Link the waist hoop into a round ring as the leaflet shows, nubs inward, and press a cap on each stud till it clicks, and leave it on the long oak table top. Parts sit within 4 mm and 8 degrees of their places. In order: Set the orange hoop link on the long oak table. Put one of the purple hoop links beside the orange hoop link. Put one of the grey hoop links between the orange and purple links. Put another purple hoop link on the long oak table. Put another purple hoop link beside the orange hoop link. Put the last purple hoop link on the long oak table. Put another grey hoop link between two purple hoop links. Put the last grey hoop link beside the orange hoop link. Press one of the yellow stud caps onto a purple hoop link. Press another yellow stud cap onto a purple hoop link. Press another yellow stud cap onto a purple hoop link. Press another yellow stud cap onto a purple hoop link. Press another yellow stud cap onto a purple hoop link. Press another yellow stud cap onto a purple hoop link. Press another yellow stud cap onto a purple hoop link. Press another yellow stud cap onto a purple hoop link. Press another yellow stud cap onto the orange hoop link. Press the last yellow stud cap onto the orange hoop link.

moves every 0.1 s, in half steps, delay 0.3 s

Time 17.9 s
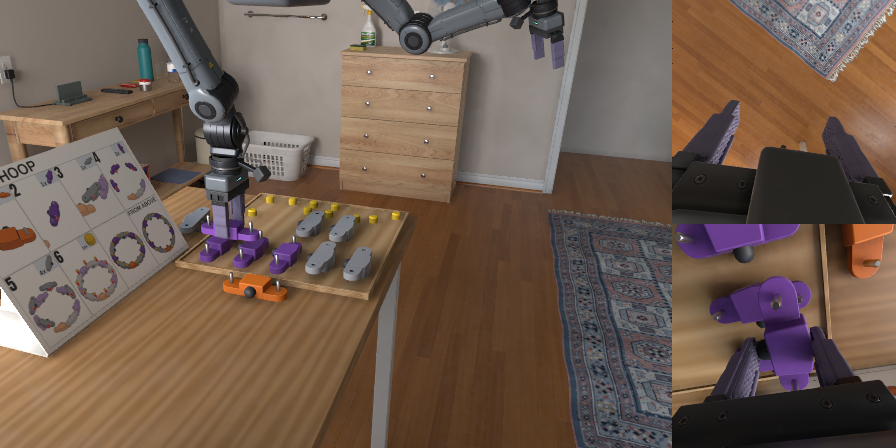C523 R448617515500600500463500407056e420480492 L650543647531594517519511402094e563528680

R468500433500572500500
R468500433500572500500
R466500434500572500500
R468498433499572501500
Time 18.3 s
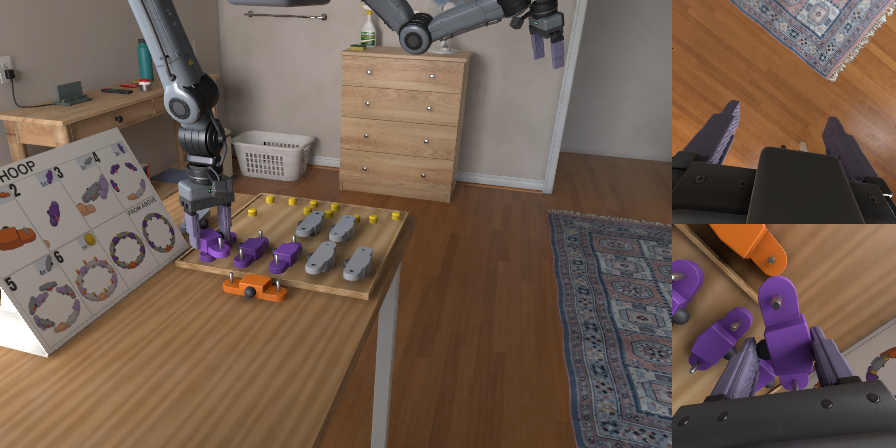C523 R441616501500600500419500441056e417475493 L650543647531594517519511402094e563528680

R468498433499572501500
R468500433500572500500
R468504435500570500500
R471510441500564500500
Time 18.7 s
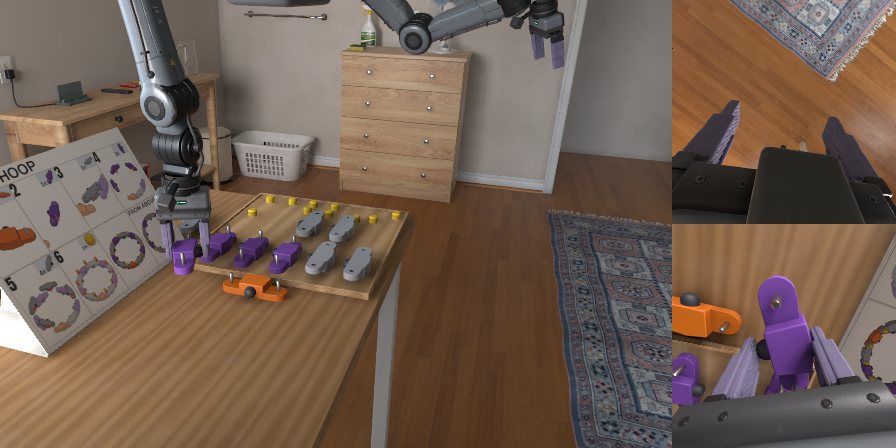C523 R433617486500600500400500493056e417473493 L650543647531594517519511402094e563528680

R477514452500552500500
R482514466499538501500
R488516478499526501500
R494532489500512500500
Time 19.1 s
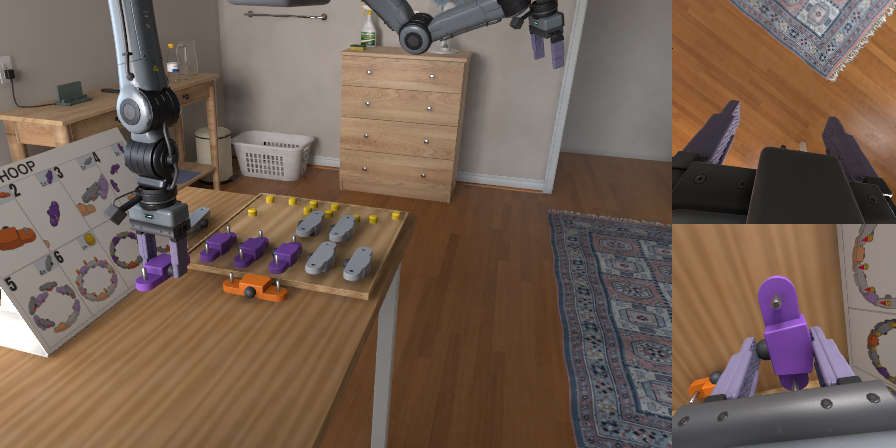C523 R426618472500600500410500543056e417475493 L650543647531594517519511402094e563528680

R497546497500504500500
R501542501
R501528501e518526498
R499512499e514512497
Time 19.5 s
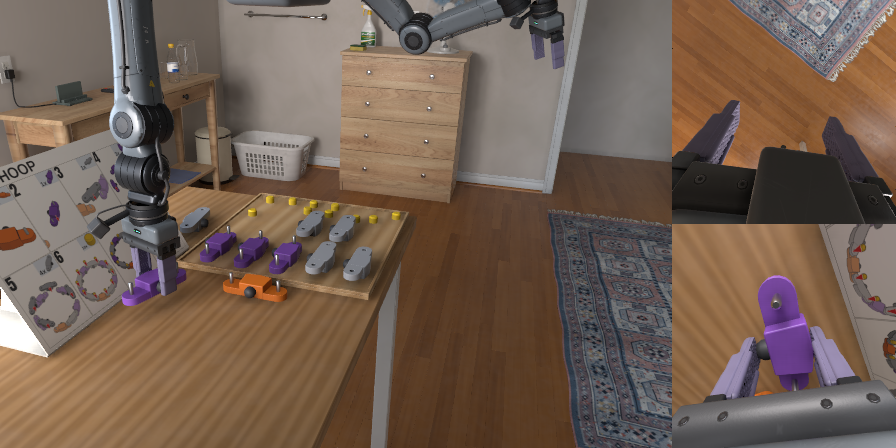C523 R424624468500600500418500557056e419481493 L650543647531594517519511402094e563528680

Re504502499
hold
hold
R503504500
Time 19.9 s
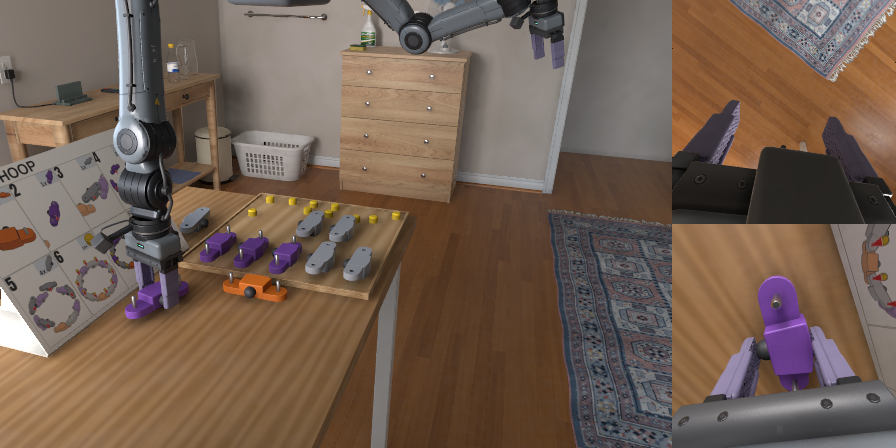C523 R424630468500600500418500557056e423488493 L650543647531594517519511402094e563528680

R503510500
R500510500
R499508499
R500508500
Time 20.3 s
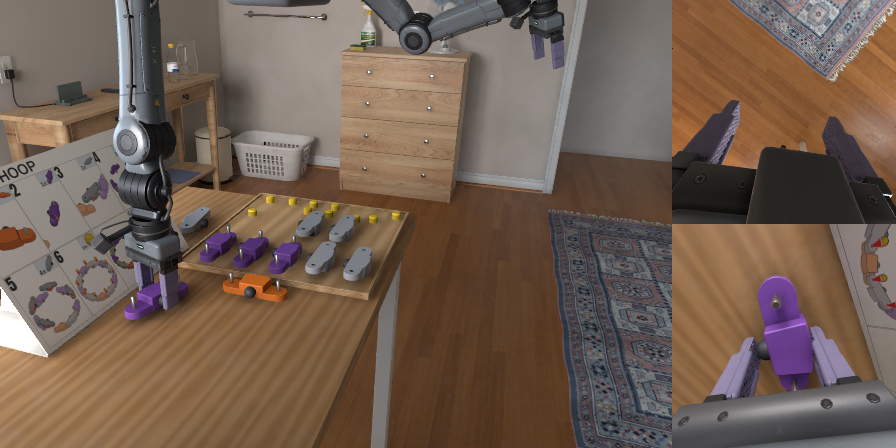C523 R425630468500600500418500557056e423488493 L650543647531594517519511402094e563528680

R501508501500500500512
hold
hold
hold
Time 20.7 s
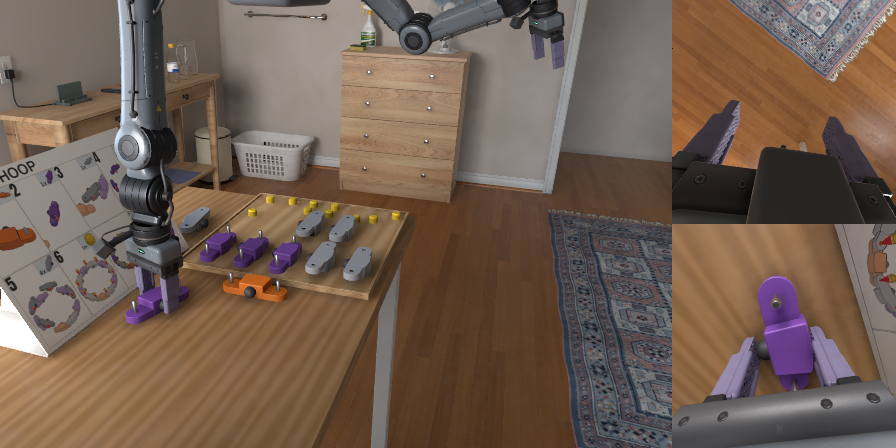C523 R425632468500600500418500557056e424490493 L650543647531594517519511402094e563528680

hold
hold
hold
hold
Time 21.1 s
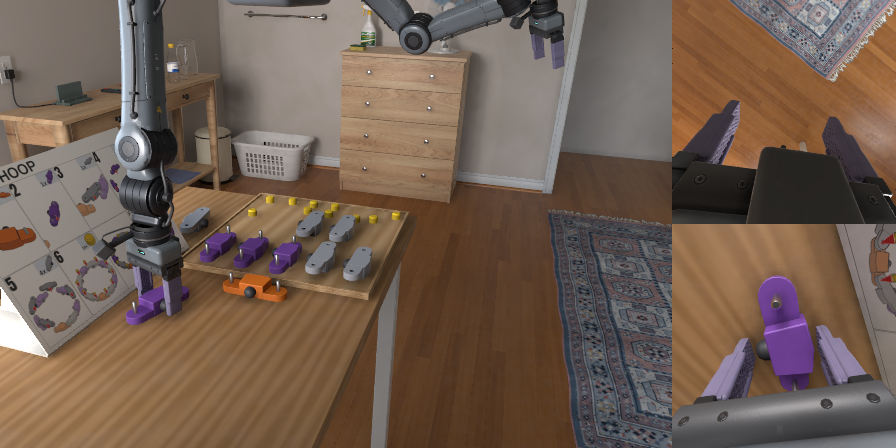C523 R425633468500600500418500557068e424491493 L650543647531594517519511402094e563528680

R500482500
R500462500
R499444499
R499440504
R500452523500496500500
R504470548501494499500
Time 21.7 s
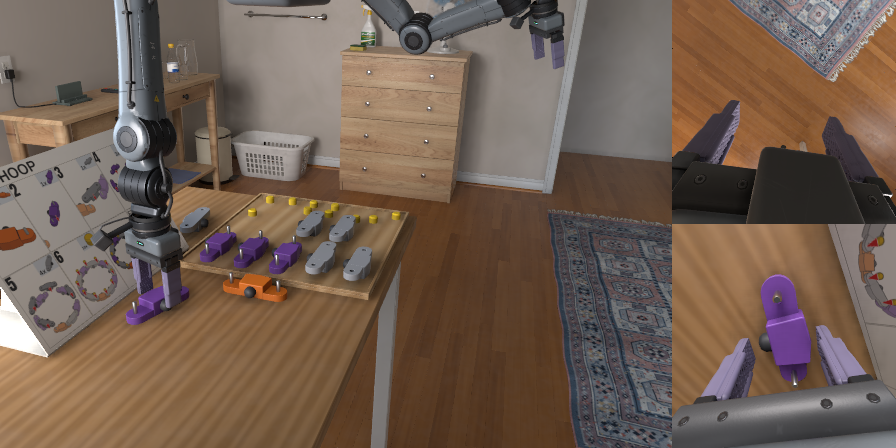C523 R424625468500600500418500557068e421483492 L650543647531594517519511402094e563528680

R511482572501492499500
R518490590500488500500
R530496604500486500500
R537500611500486500500
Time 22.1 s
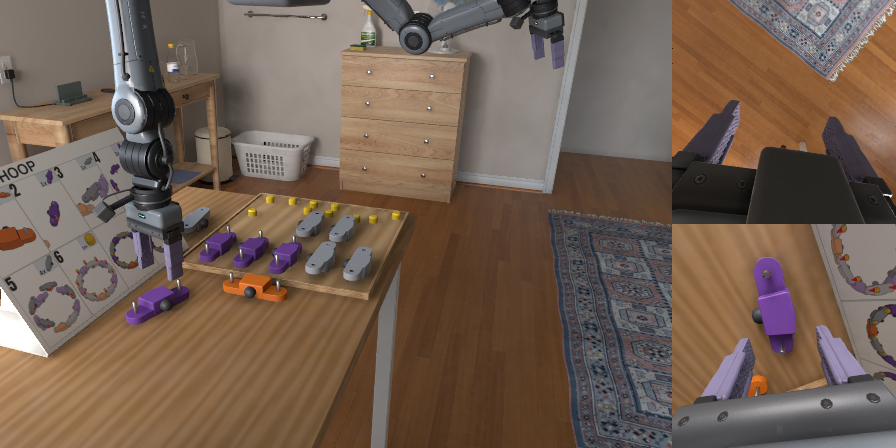C523 R425617475500600500416500555068e417475493 L650543647531594517519511402094e563528680

R543500611500484500500
R543500611501484501500
R539502613503486500500
R532502614501486499500
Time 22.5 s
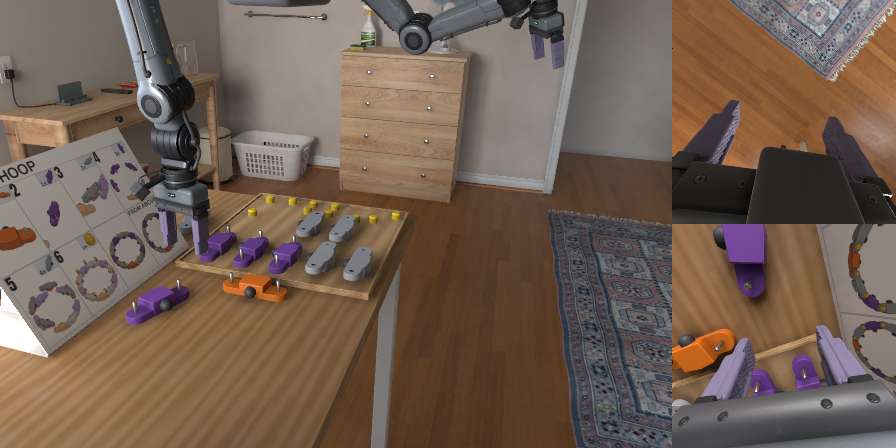C523 R433616502500600499410500544068e416473493 L650543647531594517519511402094e563528680

R515500617500484500500
R498500617500486500500
R474500614500486500500
R455500604500486500500
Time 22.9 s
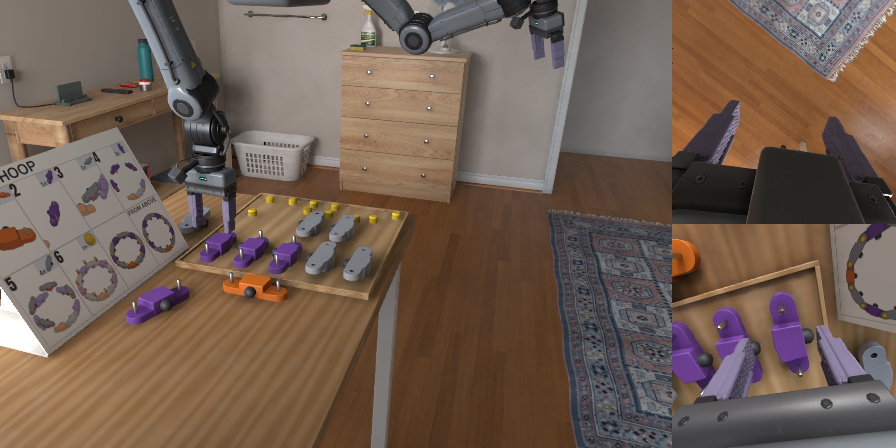C523 R440616527500600500406500533068e418480493 L650543647531594517519511402094e563528680

R441502587500486500500
R435504570500488500500
R441510552500490500500e500544514
R454518536501492499500
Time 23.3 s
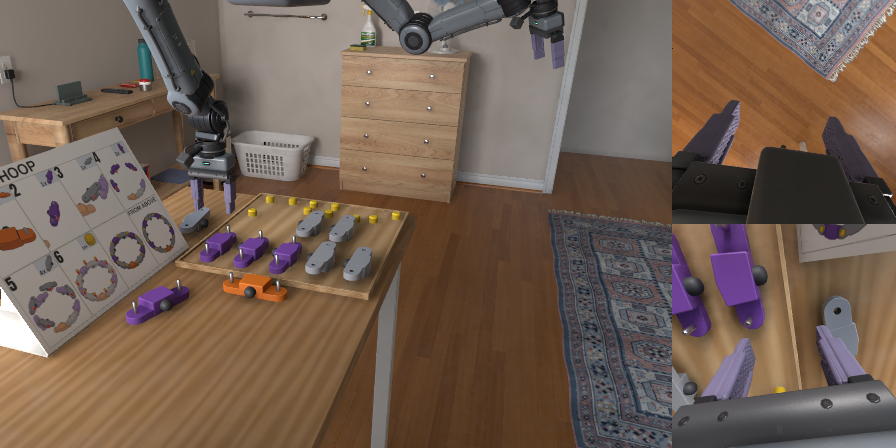C523 R433616548500600500403500524068e419488494 L650543647531594517519511402094e563528680

R471516522500494497500
R479510513
R489506506
hold
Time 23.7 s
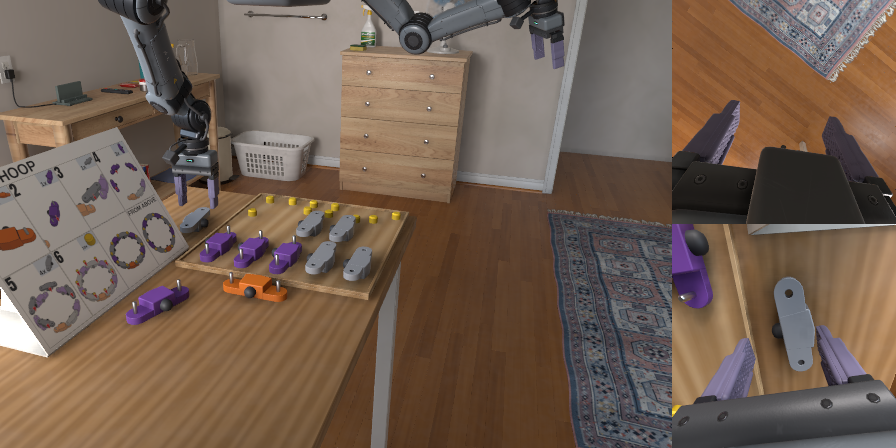C523 R421619558500600500401500517068e419498498 L650542647531594517519511402094e563528680

hold
hold
R503516500
R504534499
R503544500
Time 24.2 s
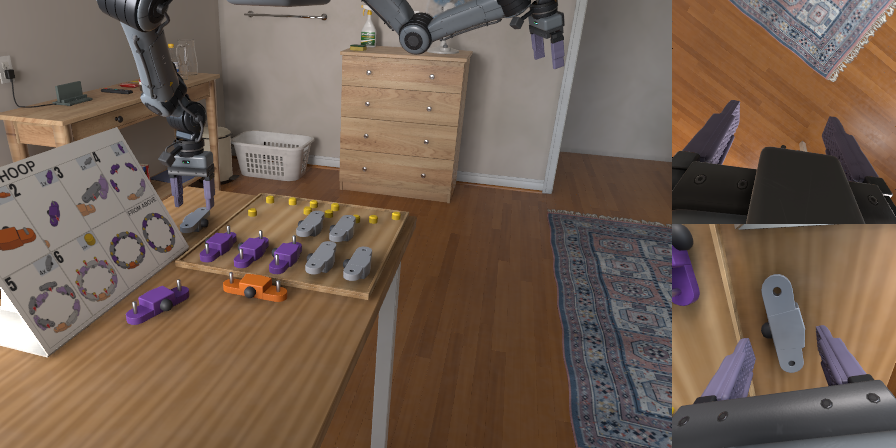C523 R420620560500600500401500516068e418501499 L650543647531594517519511402094e563528680

R503544500
R501536501
R500526500
hold
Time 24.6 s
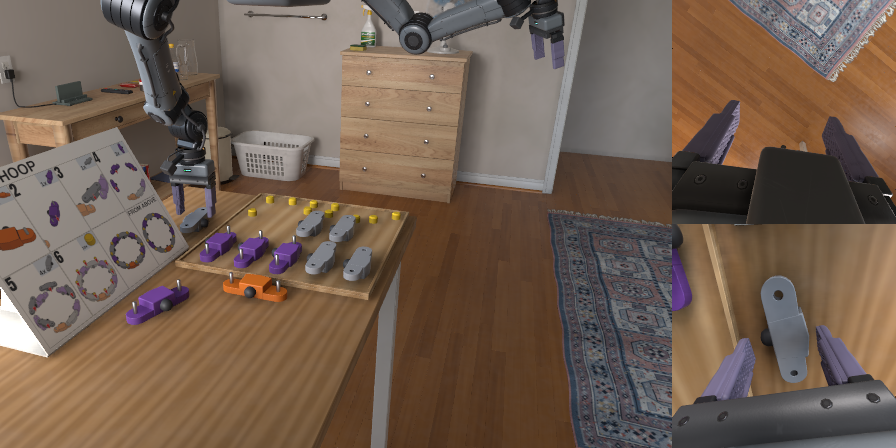C523 R420627560501600500401501516068e420505500 L650543647531594517519511402094e563528680

hold
R500500500
R500500500501498501460
R500500500500498500460
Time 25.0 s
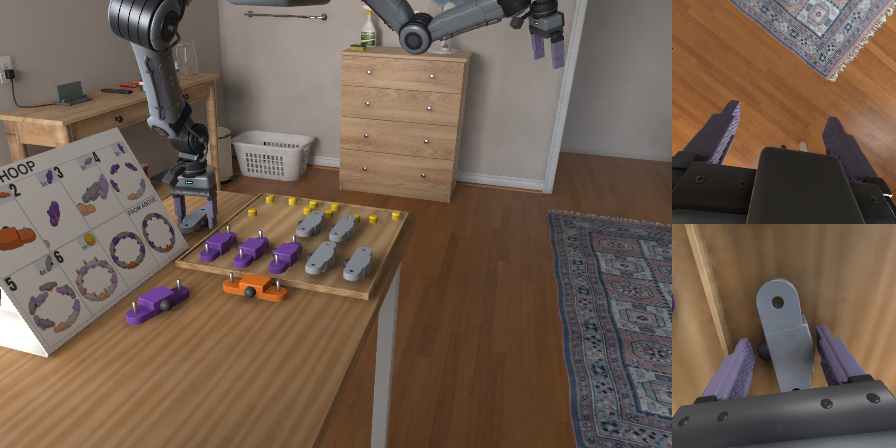C523 R420632560501600500401501516068e421509502 L650543647531594517519511402094e563528680

R501500499500500500460
R499500501500500500460
R500500500500500500490
R500500500500500500490
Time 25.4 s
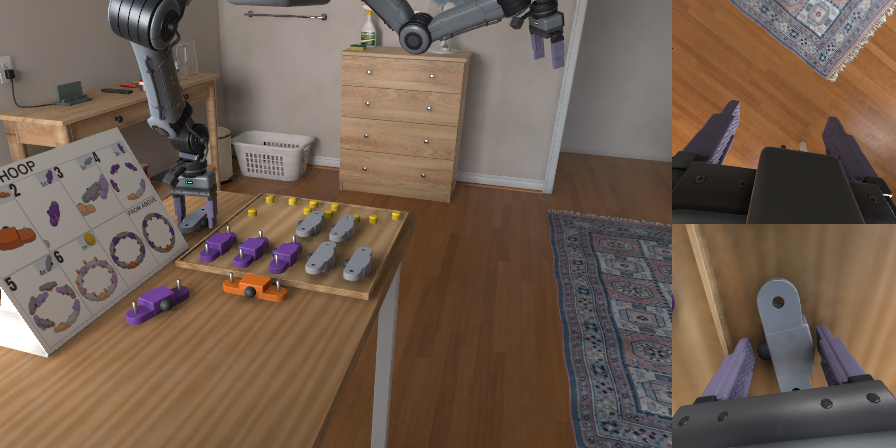C523 R420632560500600500401500515067e421509502 L650543647531594517519511402094e563528680

R501500499500500500490
R500500500
hold
hold
hold
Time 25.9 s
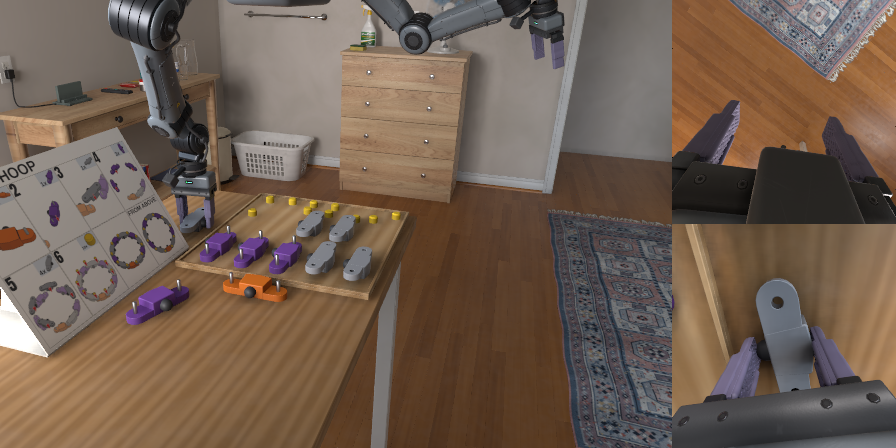C523 R420632560500600500401500515056e421509502 L650543647531594517519511402094e563528680

hold
hold
hold
R499500501
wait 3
R500482500
R500462500
R499446499
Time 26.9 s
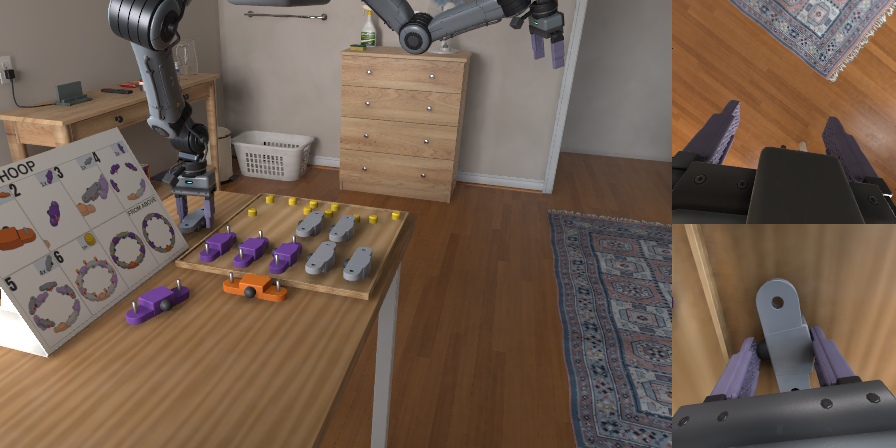C523 R420632560500600500401500515056e421509502 L650543647531594517519511402094e563528680

R503440497500502500500
R518450484500510500500
R538468470500518500500
R559482448500526500500
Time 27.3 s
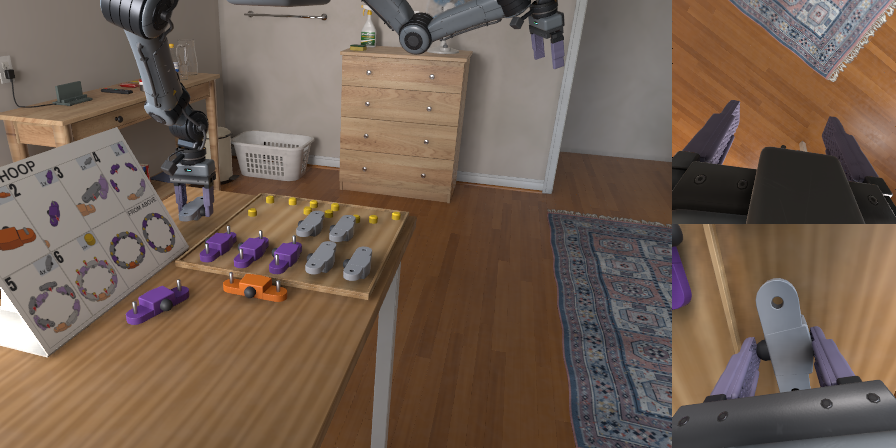C523 R420623560500600500401500516056e419504500 L650543647531594517519511402094e563528680

R571490430500534500500
R574494413500540500500
R571498401500542500500
R560500392500544500500
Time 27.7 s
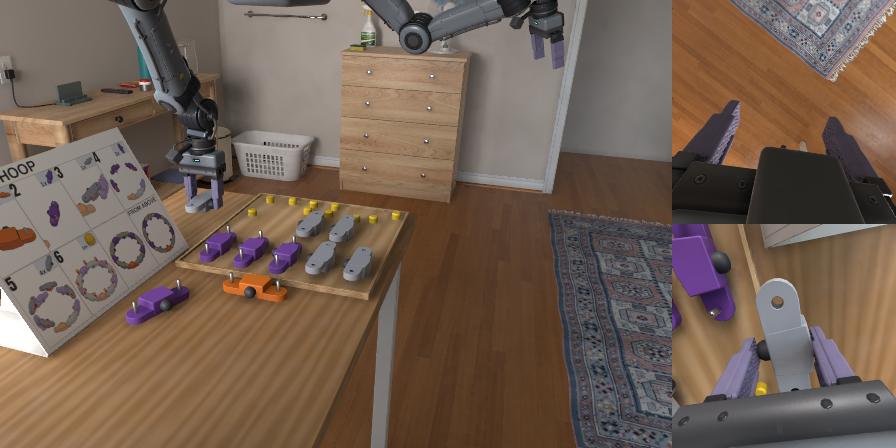C523 R432617549500600500406500535056e419490495 L650543647531594517519511402094e563528680

R548500385500544500500
R532500378500544500500
R518500378501544501500
R502498377500544500500
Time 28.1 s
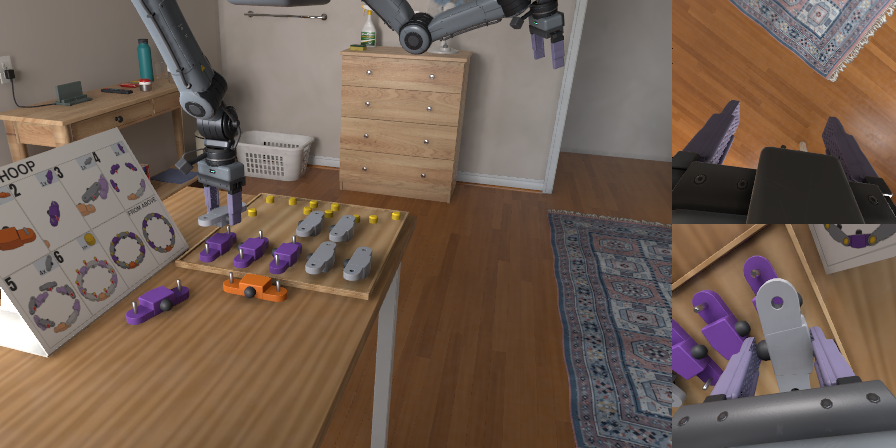C523 R445617525500600500423500564056e419481493 L650543647531594517519511402094e563528680

R492500378499542501500
R481506393499536501500
R482512413500530500500
R482516438500524500500
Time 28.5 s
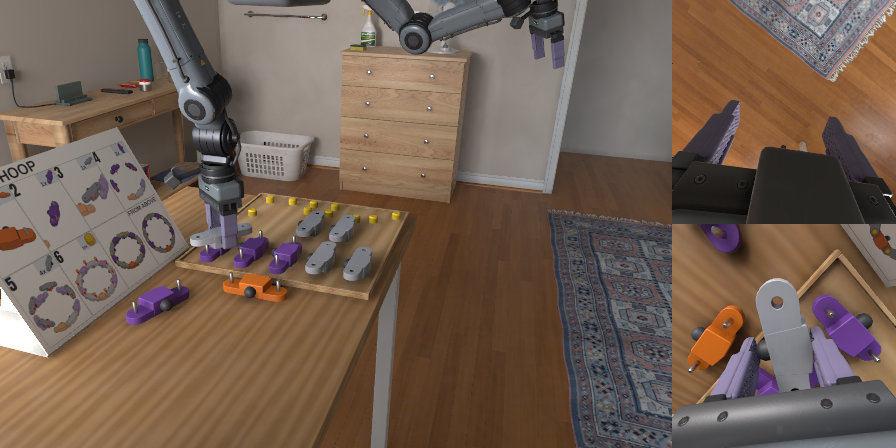C523 R447616501500600500445500584056e419477493 L650542647531594517519511402094e563528680

R488518458499516499500
R493524479
R497528494
R501524501
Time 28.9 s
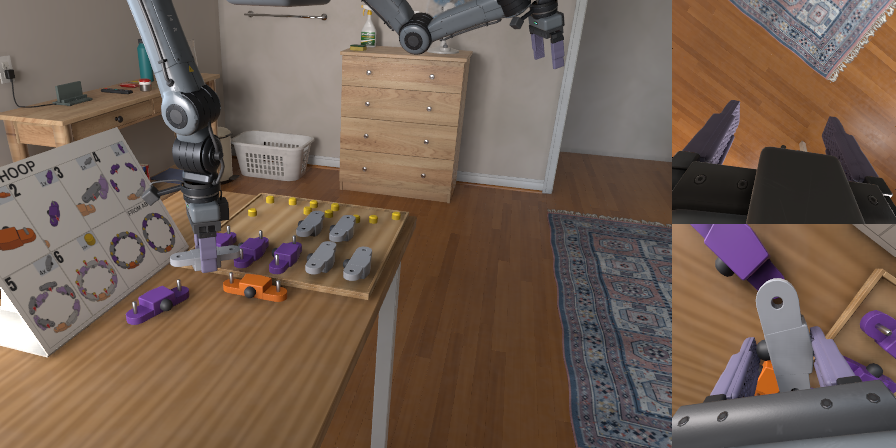C523 R443619484500600500464500593056e419478492 L650543647531594517519511402094e563528680

R500514500
R499506499
hold
hold
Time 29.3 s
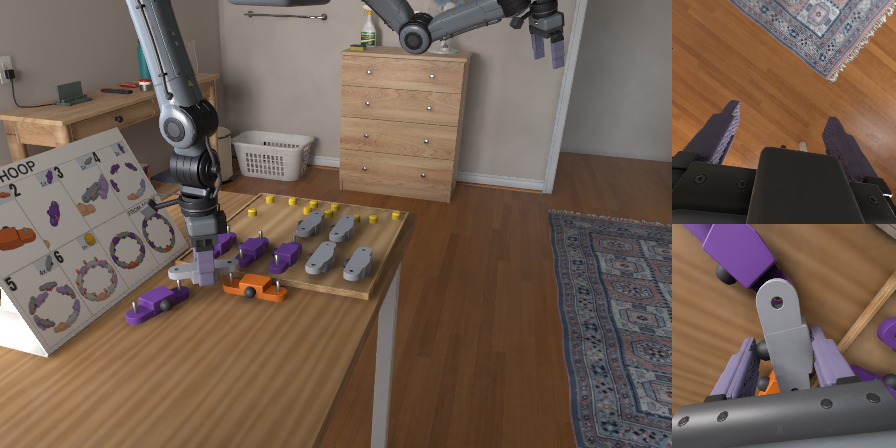C523 R443625482500600500466500594056e421483492 L650543647531594517519511402094e563528680

hold
R501500501500502500500
R501502501
R503506500
R501510499
R500512500
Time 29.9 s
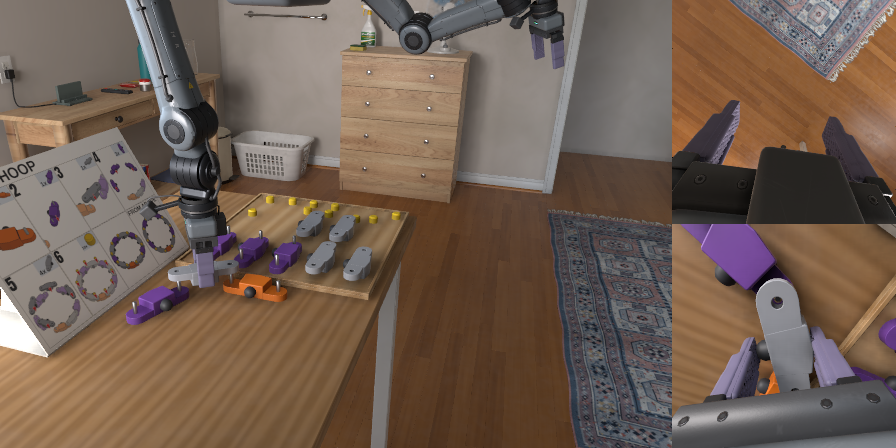C523 R442625482500600500466500594056e421484492 L650543647531594517519511402094e563528680

R499510501
R500510500
R500510500e511508497
R500510500
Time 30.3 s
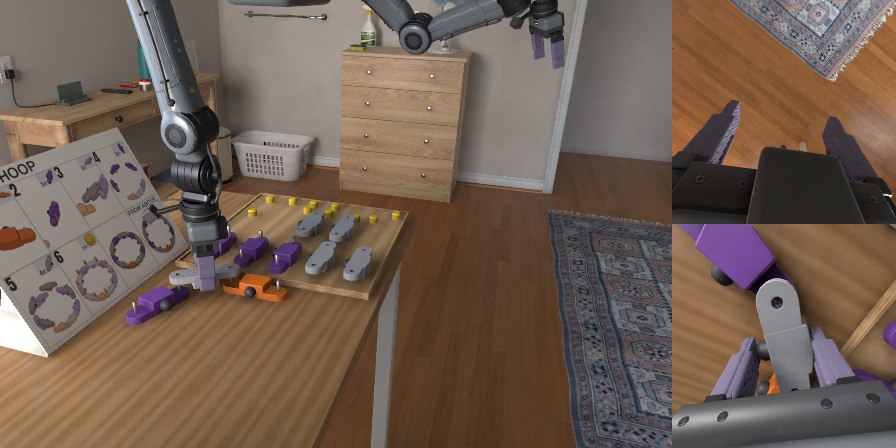C523 R443628482500600500466500594056e422486492 L650543647531594517519511402094e563528680

R503510500
R499510501
R500510500
R501510499500500500512
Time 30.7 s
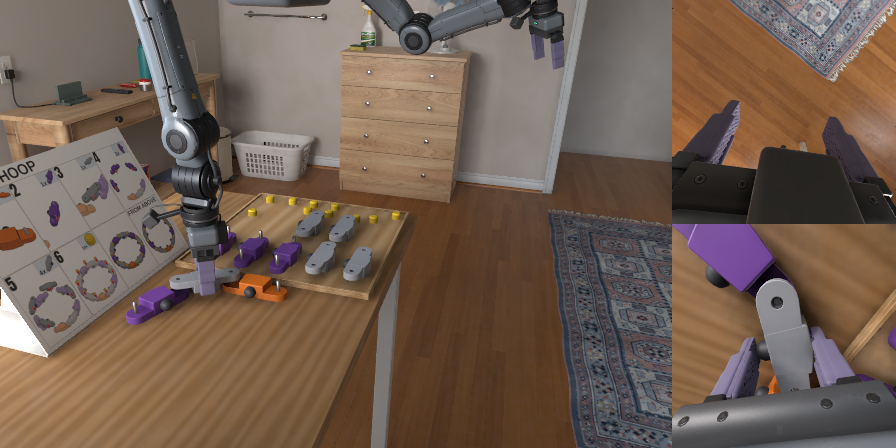C523 R443630482500600500466500594056e424487492 L650543647531594517519511402094e563528680

hold
R500500500
hold
hold
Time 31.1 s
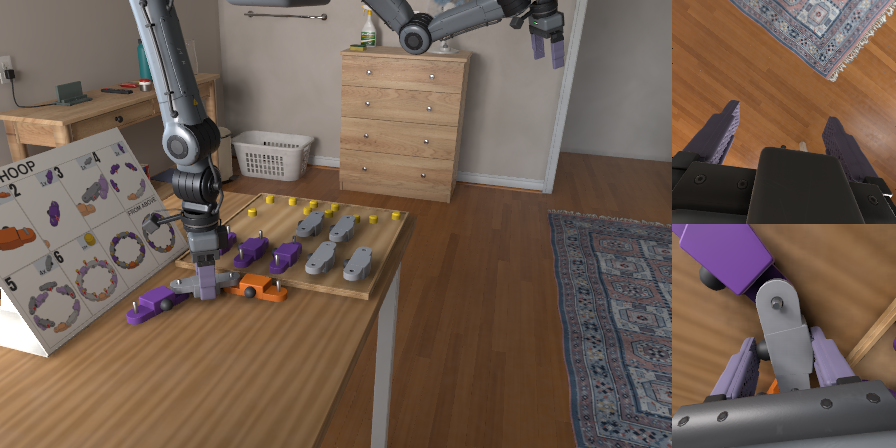C523 R443632482500600500466500594056e425490492 L650543647531594517519511402094e563528680

hold
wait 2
R500482500
R500462500
R500446497
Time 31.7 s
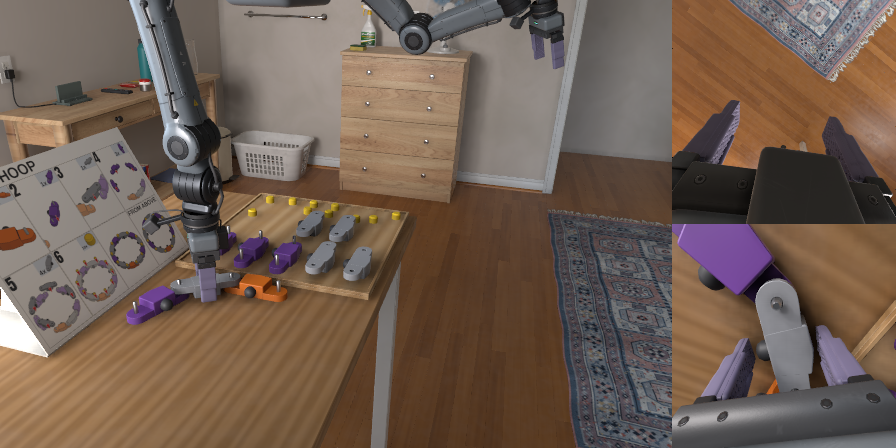C523 R443632482500600500466500594068e425490492 L650543647531594517519511402094e563528680

R499442504501498501500
R498454523501488501500
R498470542500474500500
R494482567500460500500
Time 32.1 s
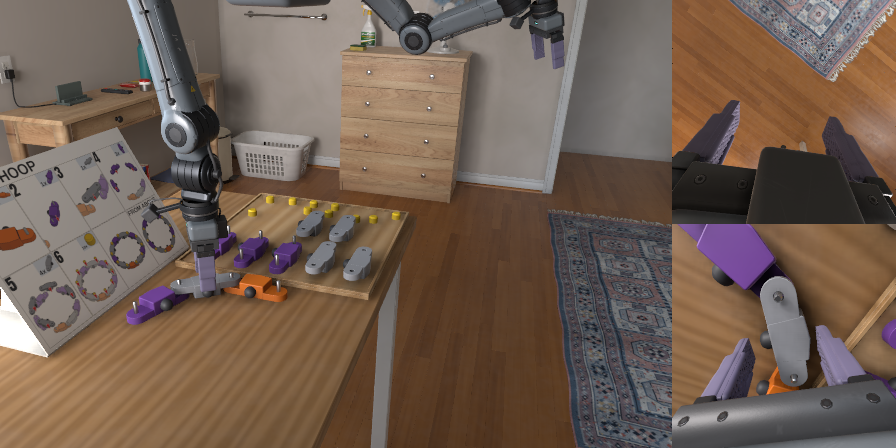C523 R443623482500600500466500594068e420480492 L650543647531594517518511402094e563528680

R491490586500448500500
R490496599500440500500
R490500605501438499500
R490502599501442499500
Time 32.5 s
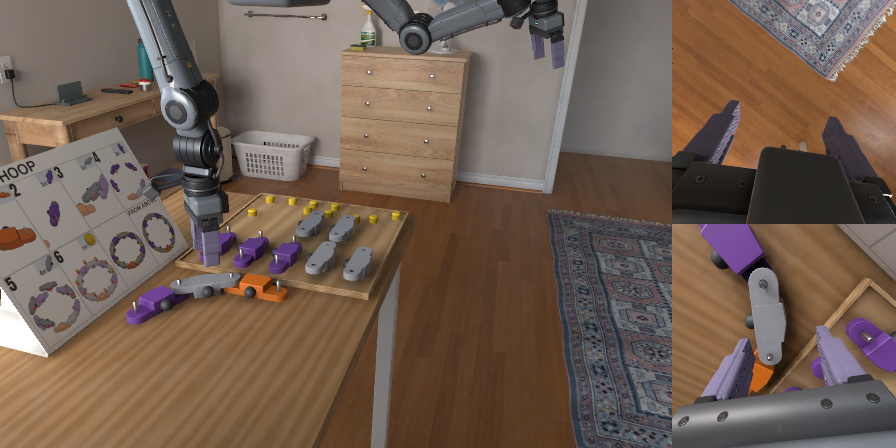C523 R442617493500600500445500583068e417475493 L650543647531594517519511402094e563528680

R490504588500448500500
R493512571500458500500
R495518554500468500500
R498514537500478500500
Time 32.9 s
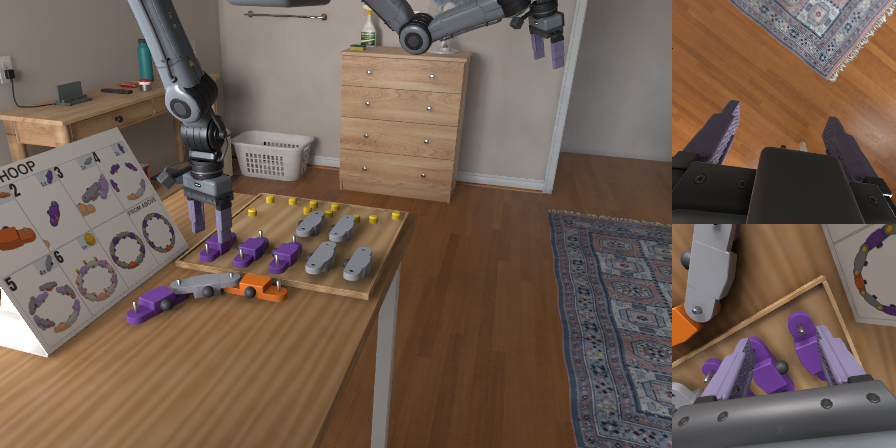C523 R440617513500600500416500555068e417477493 L650543647531594517519511402094e563528680

R499510521500486500500
hold
R499502501
hold
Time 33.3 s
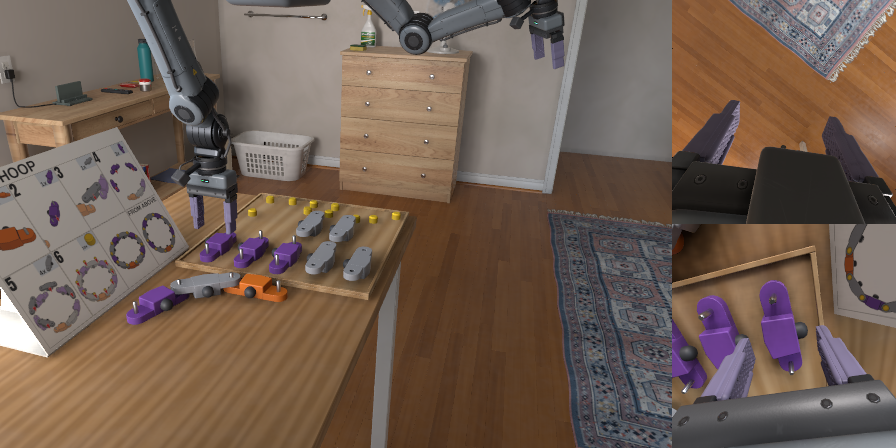C523 R439620526500600500405500531068e419483493 L650543647531594517519511402094e563528680

R500500500
hold
hold
R501500499
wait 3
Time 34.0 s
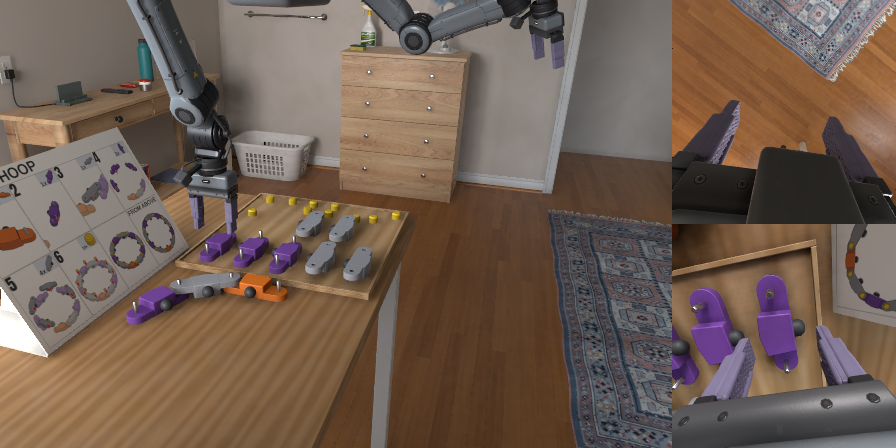C523 R439620527500600500404500529068e419484493 L650543647531594517519511402094e563528680

R501514499
R501528499
R501534501
R501536501
R500530500
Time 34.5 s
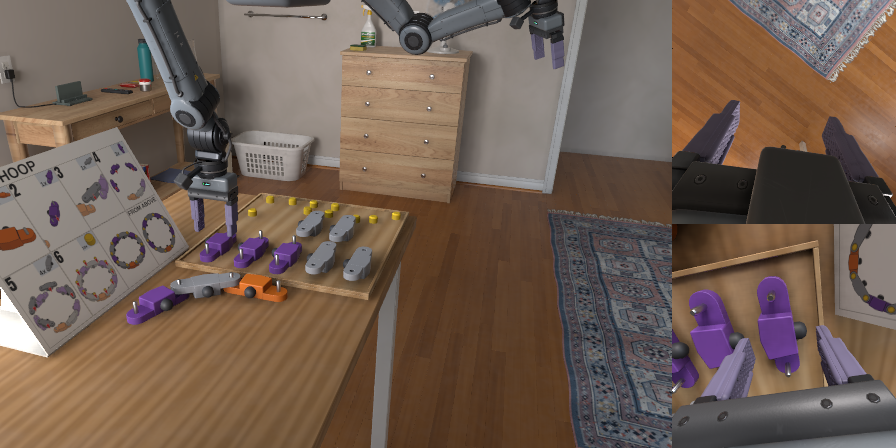C523 R439622526500600500404500529068e420485493 L650543647531594517519511402094e563528680

R500520500
hold
R500502500
R500500500500500500460
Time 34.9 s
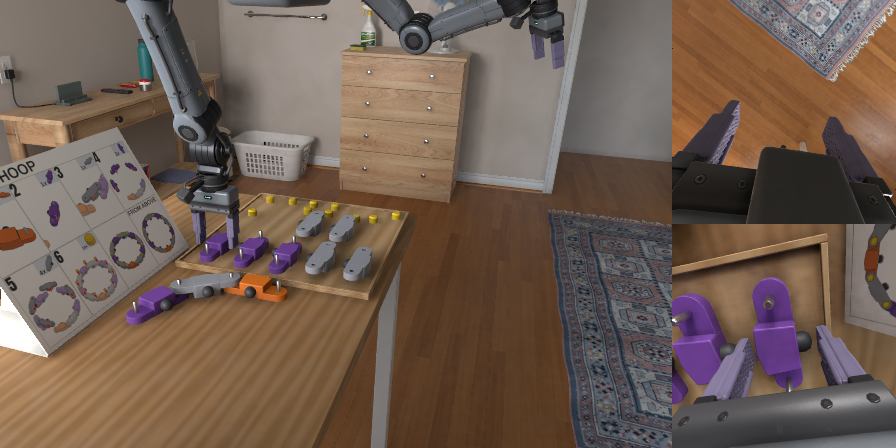C523 R439630527500600500404500529068e422492494 L650543647531594517519511402094e563528680

R500500500500500500460
R500500500500500500460
hold
R500500500500500500460
R500500500500500500490
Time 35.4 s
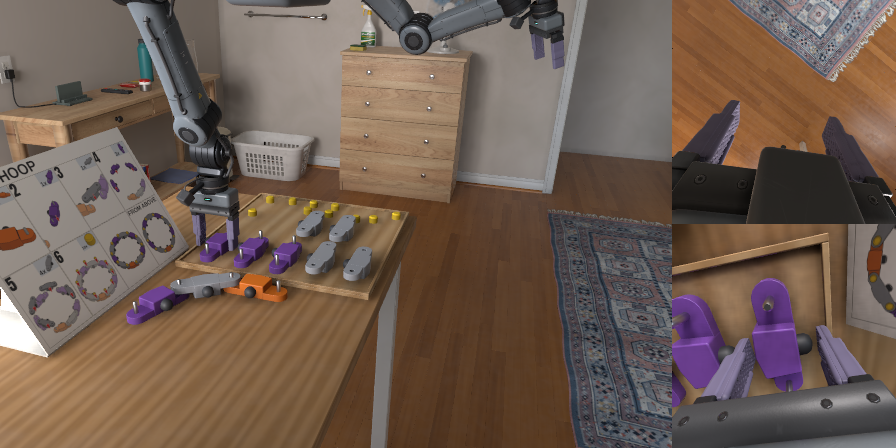C523 R439630527500600500404500529067e422492494 L650543647531594517519511402094e563528680

R500500500500500500490
R500500500500500500490
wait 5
R500486500
R500470500
R500456500
R500448497
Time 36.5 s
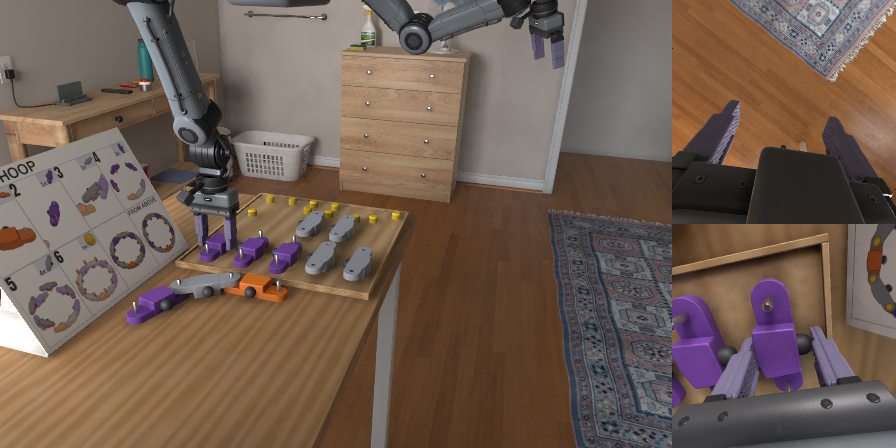C523 R439630527500600500404500529056e422491494 L650543647531594517519511402094e563528680

R505454477500504500500
R512464456500510500500
R517476433500516500500
R520482416500520500500
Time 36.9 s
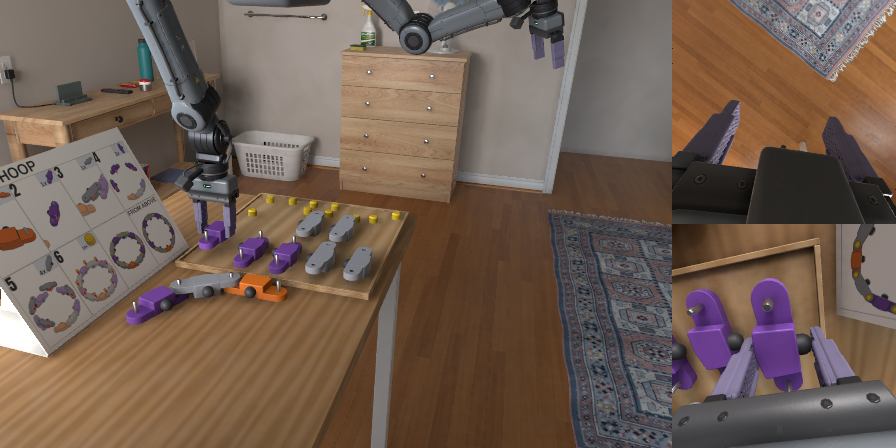C523 R439620526500600500404500529056e419482493 L650543647531594517518511402094e563528680

R524476403500522500500
R525468396500524500500
R527464395500526500500
R528464393500524500500
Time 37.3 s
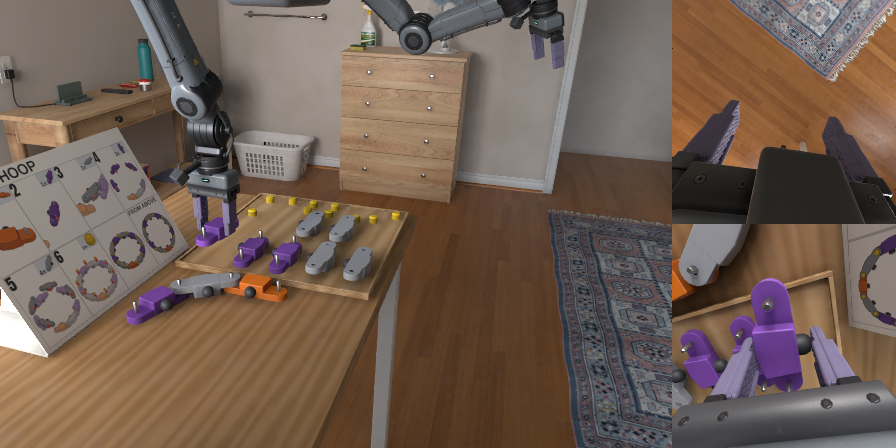C523 R443615513500600500408500539056e417476493 L650543647531594517519511402094e563528680

R528464393500524500500
R527464395500526500500
R525464394500526500500
R527464392500524500500
